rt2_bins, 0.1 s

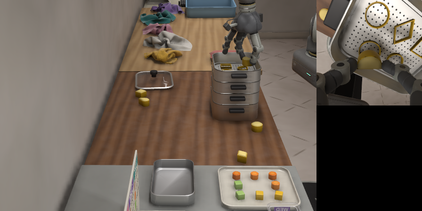R 369 -1 232, -8 -6 -99, 31 -95 3, 40, tips 0 -32 176, 30 104 171, 0 31 178, -30 107 170. Base. Camera 972 1703 788, -14 -91 -39, -99 16 -2

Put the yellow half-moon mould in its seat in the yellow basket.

0 128 127 122 128 128 128 213 128 128 128 128 128 128 128 128 128 128 128 128 128 128 128
